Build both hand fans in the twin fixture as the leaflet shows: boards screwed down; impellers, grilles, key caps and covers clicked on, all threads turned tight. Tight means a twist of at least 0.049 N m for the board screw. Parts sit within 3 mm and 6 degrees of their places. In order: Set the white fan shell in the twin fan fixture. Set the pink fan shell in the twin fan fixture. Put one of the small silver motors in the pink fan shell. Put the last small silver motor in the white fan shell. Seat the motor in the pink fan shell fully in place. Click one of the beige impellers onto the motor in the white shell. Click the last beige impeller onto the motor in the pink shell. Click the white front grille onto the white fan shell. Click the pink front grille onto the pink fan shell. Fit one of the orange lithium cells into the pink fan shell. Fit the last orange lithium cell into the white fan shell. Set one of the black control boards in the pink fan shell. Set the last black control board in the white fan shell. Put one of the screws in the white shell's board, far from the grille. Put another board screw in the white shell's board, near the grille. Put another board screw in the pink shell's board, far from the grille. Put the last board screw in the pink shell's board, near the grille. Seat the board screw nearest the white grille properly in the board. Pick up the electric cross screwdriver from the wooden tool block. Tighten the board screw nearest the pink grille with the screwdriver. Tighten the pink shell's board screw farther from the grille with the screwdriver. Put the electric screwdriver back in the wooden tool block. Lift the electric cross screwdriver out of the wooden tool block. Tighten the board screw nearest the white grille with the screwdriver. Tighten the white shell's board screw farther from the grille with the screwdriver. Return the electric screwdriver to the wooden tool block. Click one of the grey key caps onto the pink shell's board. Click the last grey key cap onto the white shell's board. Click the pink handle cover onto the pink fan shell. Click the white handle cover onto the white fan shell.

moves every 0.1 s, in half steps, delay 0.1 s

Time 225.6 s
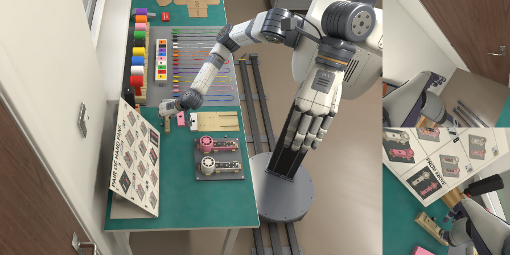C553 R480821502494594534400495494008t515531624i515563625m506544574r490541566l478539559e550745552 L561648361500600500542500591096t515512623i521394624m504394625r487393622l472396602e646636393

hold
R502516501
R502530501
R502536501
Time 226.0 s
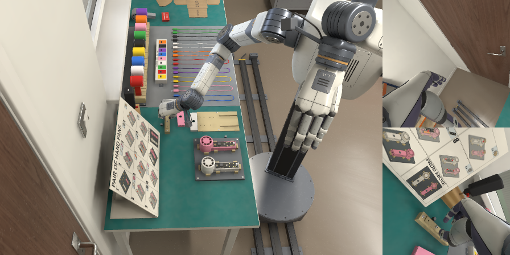C553 R480822502493594534400495494008t515531624i515563625m506544574r490541566l478539559e550745552 L562648361500600500542500591096t515512623i521394624m504394625r487393622l472396602e646636393

R500528500
hold
hold
R502500501
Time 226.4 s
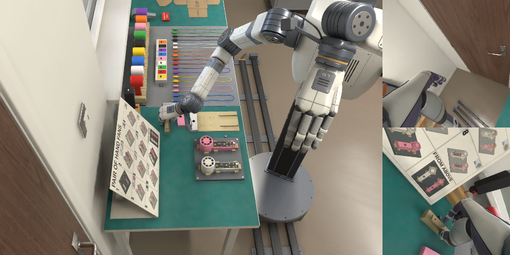C553 R480828502493594534400495494008t515531624i515563625m506544574r490541566l478539559e551747550 L562648361500600500542500591096t515512623i521394624m504394625r487393622l472396602e646636393

hold
hold
R498502499
hold
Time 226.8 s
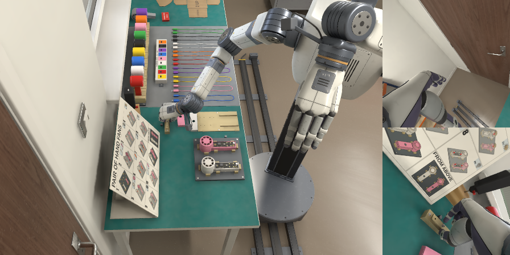C553 R481828502493594534400495494008t515531624i515563625m506544574r490541566l478539559e551747550 L562648361500600500542500591096t515512623i521394624m504394625r487393622l472396602e646636393

hold
hold
Rt500505500i500496500
hold
Rt500505500
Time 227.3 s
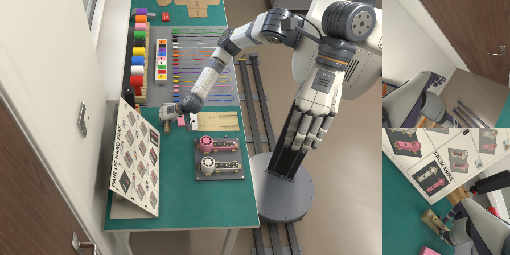C553 R480828502493594534400495494005t515533624i515562625m506544574r490541566l478539559e551748550 L562648361500600500542500591096t515512623i521394624m504394625r487393622l472396602e646636393

Rt501505500i501496500
Rt501500500
Rt500499500i500496500
Rt500502499i500499499
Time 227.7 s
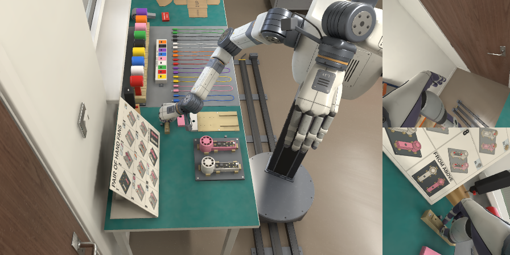C553 R480828502493594534400495494000t515536625i516558626m506544574r490541566l478539559e551748550 L562648361500600500542500591096t515512623i521394624m504394625r487393622l472396602e646636393

Rm500500499r500500499
Rl501500499
R500500500i500499500
Rm500500499
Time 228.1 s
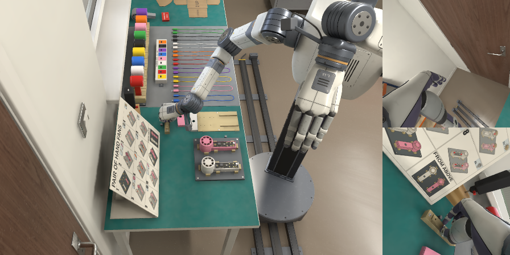C553 R480828502493594534400495494000t515536624i516557625m506544574r490541565l479539559e551748550 L562648361500600500542500591096t515512623i521394624m504394625r487393622l472396602e646636393

hold
R500498500
Rr500500499
hold
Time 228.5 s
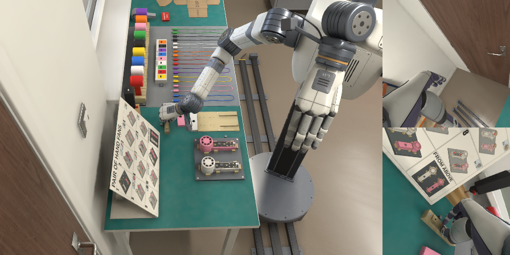C553 R480828502493594534400495494000t515537624i516557625m506544573r491541565l479539559e551747550 L562648361500600500542500591096t515512623i521394624m504394625r487393622l472396602e646636393

hold
R500498500
R500496500
R500494500
R500490500
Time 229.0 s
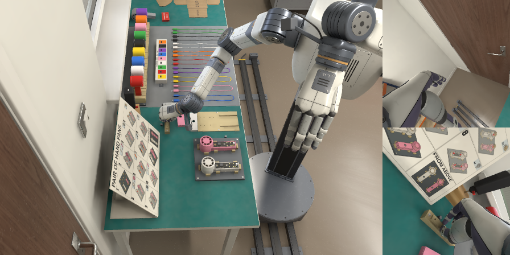C553 R480827502493594534400495494000t515537624i516557625m506544573r491541564l479539558e551747550 L562648361500600500542500591096t515512623i521394624m504394625r487393622l472396602e646636393

R500490500
hold
hold
hold
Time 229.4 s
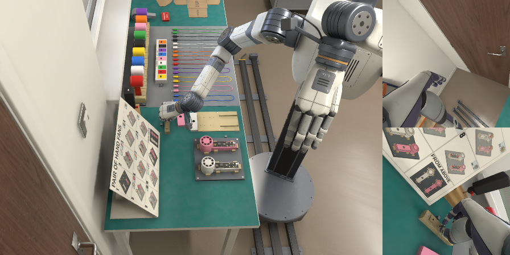C553 R481826502493594534400495494000t515537624i516557625m506544573r491541564l479539558e551747550 L562648361500600500542500591096t515512623i521394624m504394625r487393622l472396602e646636393

R512488494
R530476486e505494509
R558466473e517498511
R580464462501500498500e528504507
R596466455e537514502
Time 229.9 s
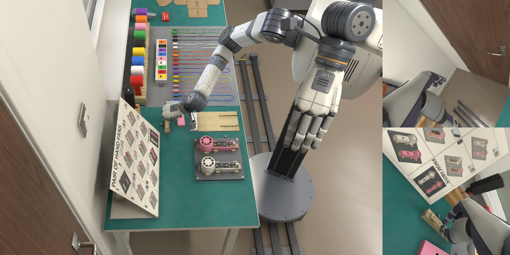C553 R486822499493594534400495494000t515537624i516557625m506544573r491541564l479539558e553746552 L561648361500600500542500591096t515512623i521394624m504394625r487393622l472396602e646636393

R600470453500500497500e537518496
R603480453500500497500e540522492
R603486453e542526483
R604494451501500496500e543530476
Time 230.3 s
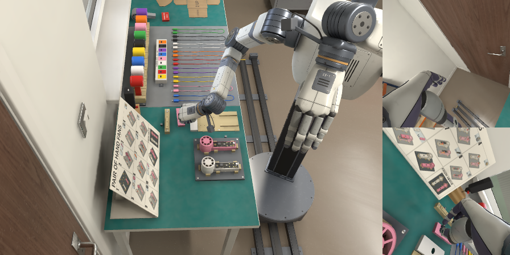C553 R506816490494594534400496494000t515537624i516557625m506544573r491541564l479539558e560749552 L562648361500600500542500591096t515512623i521394624m504394625r487393622l472396602e646636393

R606498449e544534471
R604504451e548534467
R604508451500500497500e550532464
R604512451e552530462
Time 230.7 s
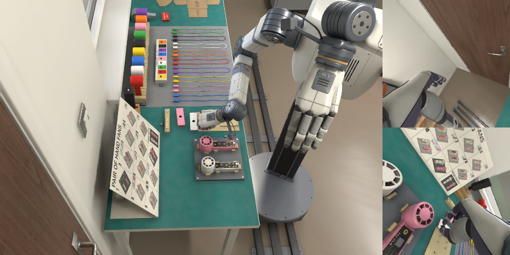C553 R527815481496594534400498494000t515537624i516557625m506544573r491541564l479539558e570755547 L562648361500600500542500591096t515512623i521394624m504394625r487393622l472396602e646636393

R604516451500500497500e551528459
R599518454
R589520457500500497500
R562524471
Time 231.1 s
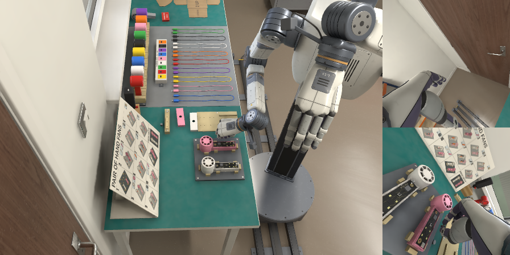C553 R548818471497594534400499494000t515537624i516557625m506544573r491541564l479539558e580761539 L562648361500600500542500591096t515512623i521394624m504394625r487393622l472396602e646636393

R534526484
R514518496
R503508500
hold
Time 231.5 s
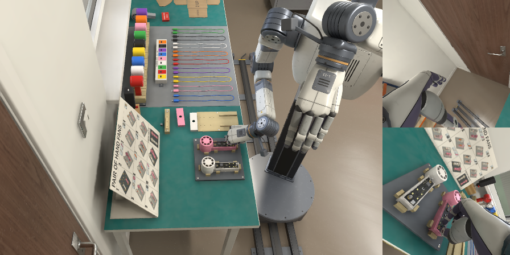C553 R557822467498594534400500494000t515537624i516557625m506544573r491541564l479539558e585763535 L562648361500600500542500591096t515512623i521394624m504394625r487393622l472396602e646636393

hold
hold
R502502501
R503504503
R503506503
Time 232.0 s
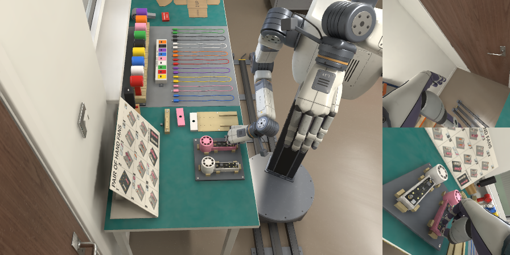C553 R557822467498594534400500494000t515537624i516557625m506544573r491541564l479539558e586763535 L562648361500600500542500591096t515512623i521394624m504394625r487393622l472396602e646636393

hold
R500502500
hold
hold
R500502500
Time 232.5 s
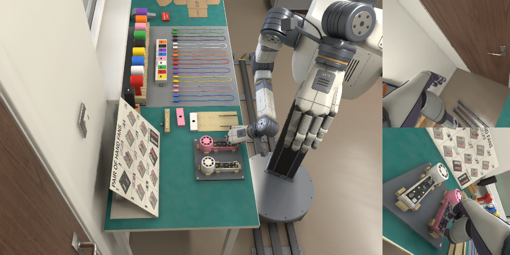C553 R557823467498594534400500494000t515537624i516557625m506544573r491541564l479539558e586763535 L562648361500600500542500591096t515512623i521394624m504394625r487393622l472396602e646636393

R500504500
R500504500
R500504500
hold
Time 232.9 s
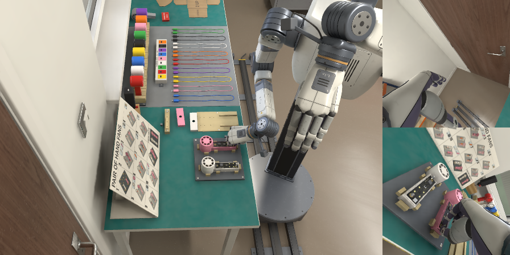C553 R557824467498594534400500494000t515537624i516557625m506544573r491541564l479539558e586763535 L562648361500600500542500591096t515512623i521394624m504394625r487393622l472396602e646636393

hold
Rt500501500
Rt500501500i500499500
Rt500498500i500502500
Rt500497500i500503500
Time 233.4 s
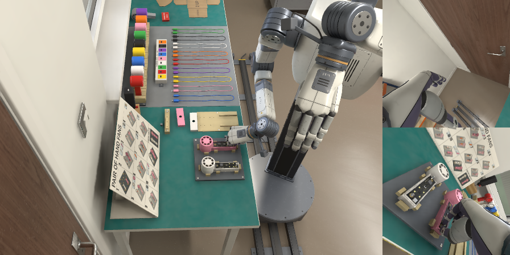C553 R557824467498594534400500494000t515537624i516557625m506544573r491541564l479539558e586763535 L562648361500600500542500591096t515512623i521394624m504394625r487393622l472396602e646636393

hold
hold
hold
R500500500i499503501
R500498500
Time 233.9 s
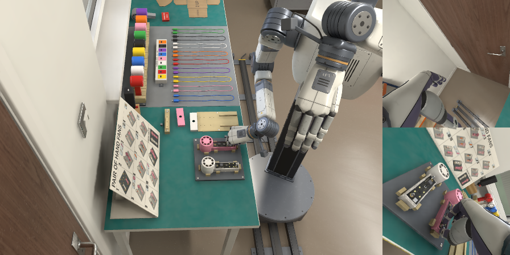C553 R557824467498594534400500494002t515534624i516558625m506544573r491541564l479539558e586763535 L562648361500600500542500591096t515512623i521394624m504394625r487393622l472396602e646636393

R499494502
R499494502i500501500
Rt500499500m500500501r500500501l500500501
R500498500
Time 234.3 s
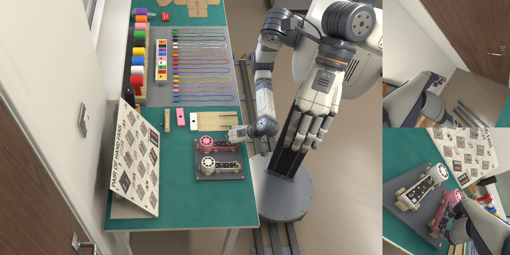C553 R557823467498594534400500494003t515534624i516561625m506544573r491541564l479539558e586763535 L562648361500600500542500591096t515512623i521394624m504394625r487393622l472396602e646636393

hold
Rr500500501
R498498499t501498500i500502500
R495486503
R484474510498500499500
R459476528496500499500t500499500e471482536
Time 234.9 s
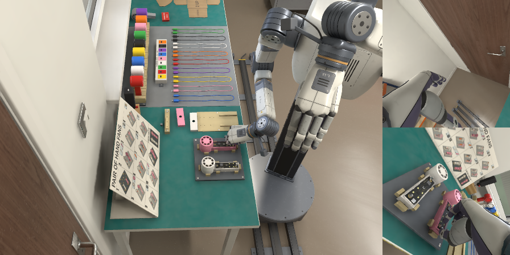C553 R557822467498594534400500494006t515532624i516562625m507544574r491541566l479539559e586763535 L562648361500600500542500591096t515512623i521394624m504394625r487393622l472396602e646636393

R432488545490500500500e456470554
R412496557488500498500e450460565
R408498562488502498500e453454565
R407498561487502500500e454450563
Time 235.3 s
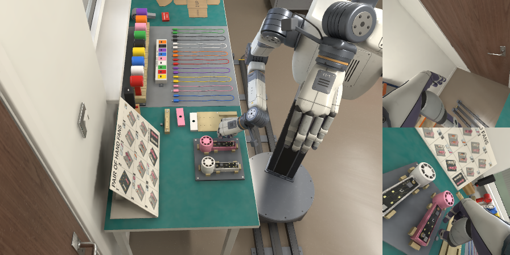C553 R545819475499596529400500494007t515531624i516562625m507544574r491541566l479539559e579758545 L562648361500600500542500591096t515512623i521394624m504394625r487393622l472396602e646636393

R409498560489500501500e456446560
R408498562489500501500e457444556
R408498562487500500500e461442551
R409500560487500500500e463442545
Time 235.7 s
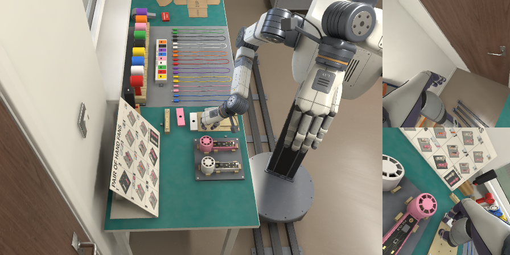C553 R526818487499598521400500495007t515531624i516562625m507544574r491541566l479539559e569747557 L562648361500600500542500591096t515512623i521394624m504394625r487393622l472396602e646636393

R409500560487500500500e466444539
R409500560489500501500e466446532
R408498562489500501500e467448527
R408498562489500501500e468452523
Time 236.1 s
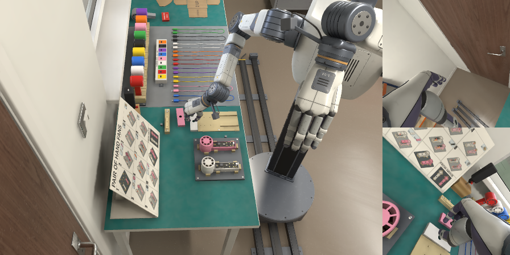C553 R508819499500599513400500495007t515531624i516562625m507544574r491541566l479539559e562736565 L561648362500600500542500591096t515512623i521394624m504394625r487393622l472396602e646636393

R409498560488502498500e466456519
R412498560488502498500e466460513
R419498555490500500500e477472507
R435500545492500501500e493490502
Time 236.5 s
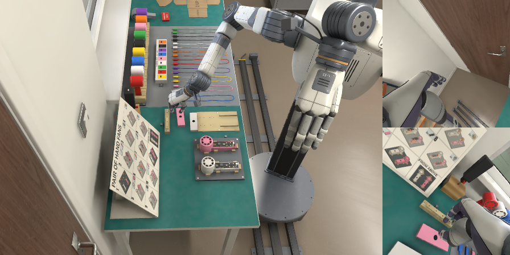C553 R490818510501600505400501495007t515531624i516562625m507544574r491541566l479539559e555727568 L562648361500600500542500591096t515512623i521394624m504394625r487393622l472396602e646636393

R456498529
R477498515496500502500
R492500504499500502500
hold
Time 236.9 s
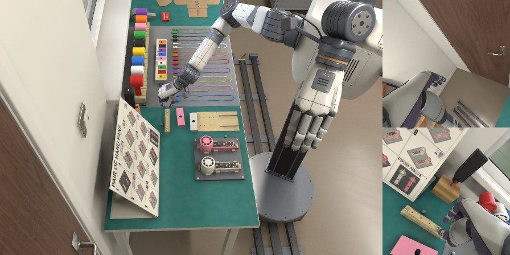C553 R480818517501600500400501495007t515531624i516562625m507544574r491541566l479539559e553724569 L562648362500600500542500591096t515512623i521394624m504394625r487393622l472396602e646636393

R501500498
hold
Rt500499501i500502501
Rt499490502i498513502
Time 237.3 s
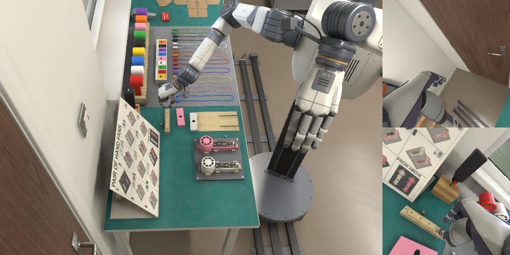C553 R480818517500600500400500495007t515531624i516562625m507544574r491541566l479539559e553725569 L562648361500600500542500591096t515512623i521394624m504394625r487393622l472396602e646636393

Rt499475502i498528501
Rt500464499i500537498
Rt501466497i501531496
hold
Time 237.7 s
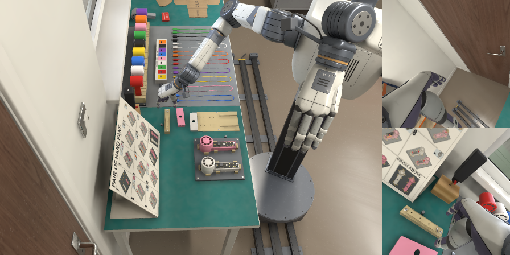C553 R480818517500600500400500495052t515503626i514595626m507544574r491541566l479539559e553725569 L562648361500600500542500591096t515512623i521394624m504394625r487393622l472396602e646636393

hold
hold
hold
R500502500500488500500t500515501i500489502e502498501
R500502500500476500500t500516501i500488502e499490504
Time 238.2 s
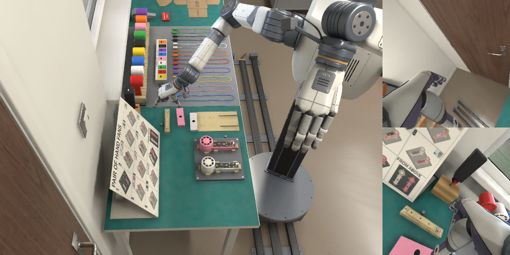C553 R480818517500600500400500495072t515488623i515606624m507544574r491541566l479539559e553725569 L562648361500600500542500591096t515512623i521394624m504394625r487393622l472396602e646636393

R499504502498460499500t500514499i500486501
R499504502498448499500t500509493i500489492
R499504502498448499500t500511486i500489488
R501504498498456499500t501510484i501489483e460460498
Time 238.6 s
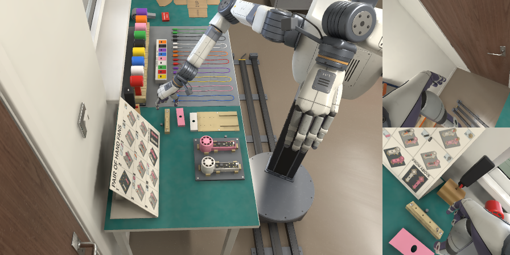C553 R480819517501600500404501471046t516506623i515589624m507544574r491541566l479539559e549719570 L562648361500600500542500591096t515512623i521394624m504394625r487393622l472396602e646636393

R501504498498462499500t501510488i501490488e481484498
R503504500498468499500t501512494i501490494e491496498
R500502503499474502500i501490499e494496498
R500500500499478502500t501511499i502488500e494496498
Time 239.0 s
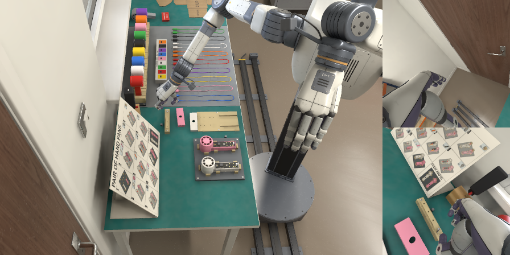C553 R480820517502600499416501446025t517519607i516575608m507544574r491541566l479539559e543713569 L561648361500600500542500591096t515512623i521394624m504394625r487393622l472396602e646636393

R500502500500480500500i501495500e493496496
R500502500500482500500i501495500e493498496
R499502502500482500500t500503500i500497500
R500502500500476500500t500499499i501492497r499500499l500500499e527534502
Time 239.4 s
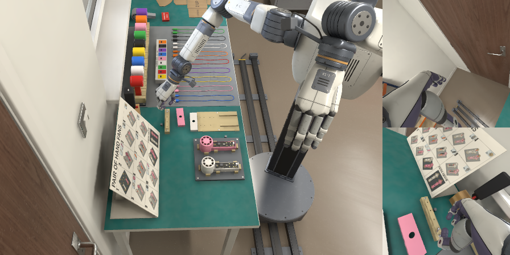C553 R480820517501600499424500435010t518530606i518565608m507544574r491541566l479539559e542713569 L562648362500600500542500591096t515512623i521394624m504394625r487393622l472396602e646636393

R500504500498460499500t500500501i500498500r499500500l500500501
R501504498497446500500t500502498i500495498l500501500
R501504498496438502500t501513495i502489495m500500498r500500498l500501498
R500504497497436500500t500501500i500502501m500500501r500500501l501500500
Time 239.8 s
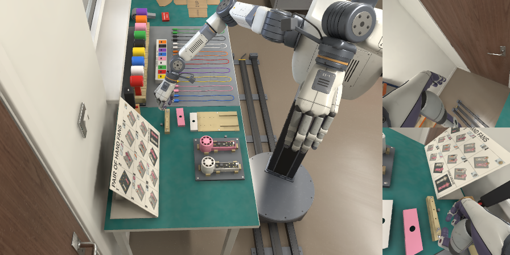C553 R480820517502600498442500418006t518531606i518560607m507544574r490541566l479539560e550724568 L562648361500600500542500591096t515512623i521394624m504394625r487393622l472396602e646636393

R498506499497436500500l500499501
R498506499497436500500e457514467
R502506501499438502500
R500504500499438502500
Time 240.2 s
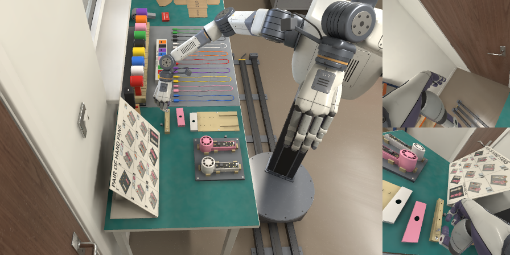C553 R480822517502600497482497402005t518533606i518561608m507544574r490540566l479539560e546731561 L561648361500600500542500591096t515512623i521394624m504394625r487393622l472396602e646636393

R500504500497438500500
R500506500497436500500
R500506500499438502500
R500506500499444502500
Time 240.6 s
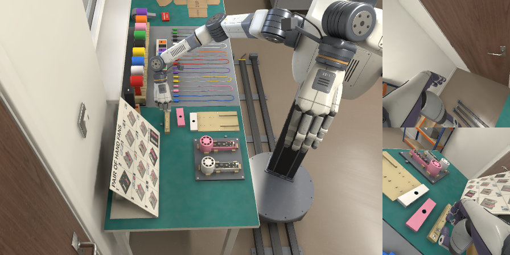C553 R480822517503600496525495403006t518532606i518562608m507544575r490540566l478539560e536733553 L562648362500600500542500591096t515512623i521394624m504394625r487393622l472396602e646636393

R500504500499456502500
R500502500498470499500
hold
R500500500500496500500
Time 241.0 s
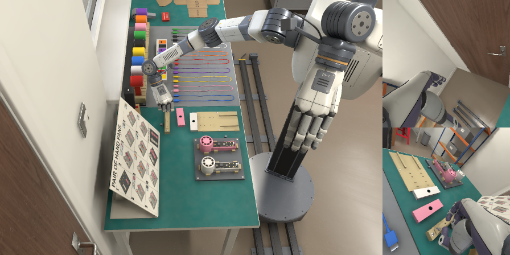C553 R480823517503600496554495416006t518532606i518562608m507544575r490540566l478539560e529733546 L561648361500600500542500591096t515512623i521394624m504394625r487393622l472396602e646636393

hold
hold
R499516502
R497530503
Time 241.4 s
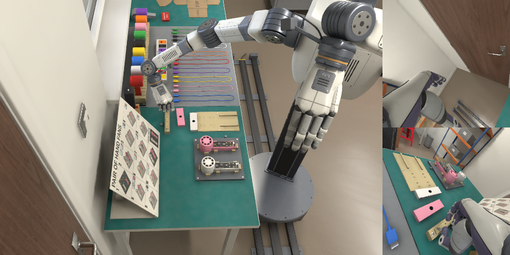C553 R480823517503600496556495417006t518532606i518562608m507544575r490540566l478539560e528733546 L562648361500600500542500591096t515512623i521394624m504394625r487393622l472396602e646636393

R499534502500498500500
R497528500
R500522500
R500516500
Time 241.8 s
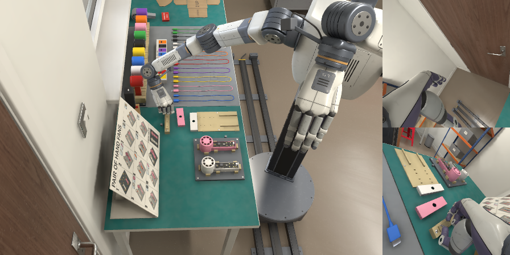C553 R480829517503600496556494418006t518532606i518562608m507544575r490540566l478539560e527737540 L561648361500600500542500591096t515512623i521394624m504394625r487393622l472396602e646636393

R502510501
hold
hold
hold
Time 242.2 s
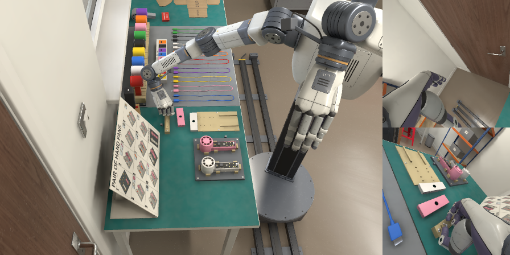C553 R480831517503600496556495418006t518532606i518562608m507544575r490540566l478539560e526738538 L562648361500600500542500591096t515512623i521394624m504394625r487393622l472396602e646636393

hold
R498502499
hold
R500504500
hold
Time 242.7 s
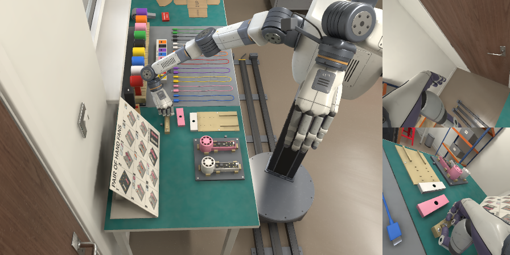C553 R480832517503600496556495418006t518532606i518562608m507544575r490540566l478539560e526739537 L562648361500600500542500591096t515512623i521394624m504394625r487393622l472396602e646636393

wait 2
Rt500504501i500495500
hold
Ri500495500
Rt500503500i501495500
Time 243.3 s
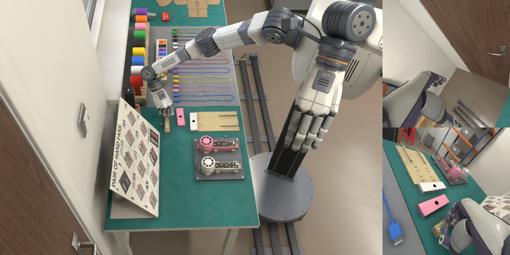C553 R480832517503600496556495418002t517534606i518559608m507544575r490540566l478539560e526739537 L562648361500600500542500591096t515512623i521394624m504394625r487393622l472396602e646636393

Ri501495500
Rt500497500i500499500
Rt500500499i500498499m500500499r500500499l501500499
Rt500502498i500498498m500500497r500500497l501500497
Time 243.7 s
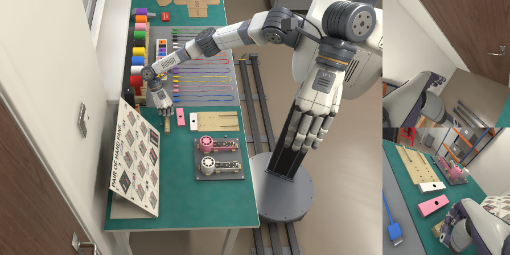C553 R480832517503600496556495418000t517536606i519554608m507544575r490540566l478539560e526739537 L562648361500600500542500591096t515512623i521394624m504394625r487393622l472396602e646636393

Rt500502499
Rt500502500i500497499m500500497r500500497
Rt500501501i500498500m500500497r500500497l501500497
Rt500501500m500500497
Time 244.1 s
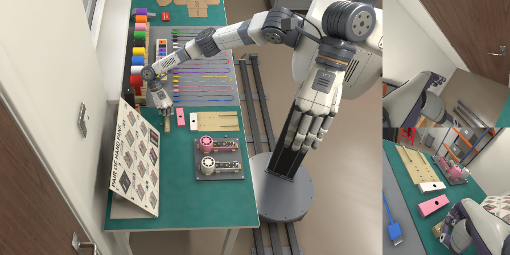C553 R480832517503600496556495418000t517536605i519554607m507544571r490540563l479539557e526739537 L562648361500600500542500591096t515512623i521394624m504394625r487393622l472396602e646636393

Rm500500497r500501498l500501498
R500500500t501503499i501497499r500501498
R500498500m500500498l500501499
R500494500m500500498r500501498l500501499
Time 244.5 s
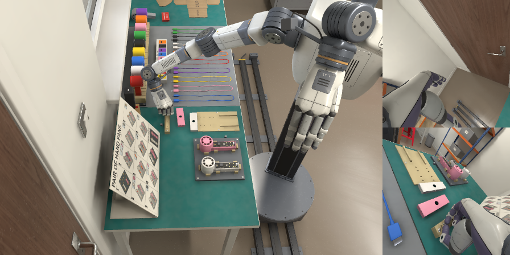C553 R480832517503600496556495418000t518536606i519553608m507544568r490541560l479540555e526739537 L562648361500600500542500591096t515512623i521394624m504394625r487393622l472396602e646636393

R498484499t500501500m500500499r500501499
R498476499
R500474500m500500501r500500501l500500501
R500476500
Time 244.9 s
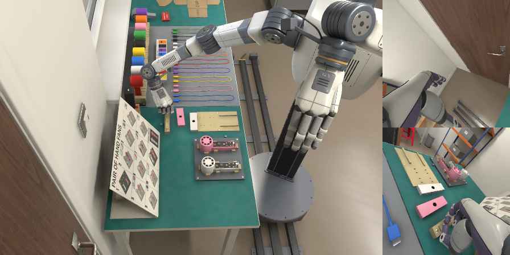C553 R480828517503600496556495418000t518536606i520553608m507544567r490542559l478541554e527737540 L562648361500600500542500591096t515512623i521394624m504394625r487393622l472396602e646636393

R500484500
hold
hold
hold
R501500498506512499500
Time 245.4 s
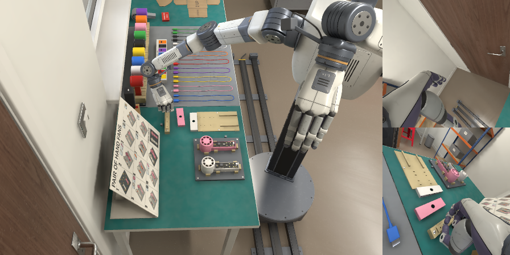C553 R480826517503600496556495418000t518536606i520553608m507544567r490542560l478540555e528735543 L562648361500600500542500591096t515512623i521394624m504394625r487393622l472396602e646636393

R500500497512524502500
R501500496520538504500
R501500493525550507500
R502498491528558510500
